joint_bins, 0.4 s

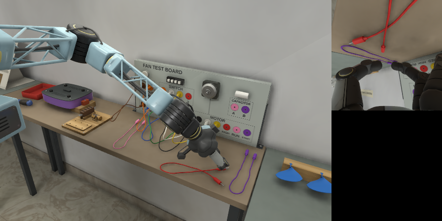R joints -5 96 -67 113 -30 -59 16, 559 -553 58, 45 -50 -74, 81 57 12, 22, tips 0 -24 158, 30 125 157, 0 21 160, -30 124 157. Torso joints 644. Camera -171 -590 601, 84 29 -45, 34 -94 2

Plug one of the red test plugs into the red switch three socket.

134 141 133 121 141 113 110 37 128 128 128 128 128 128 128 128 128 128 128 128 128
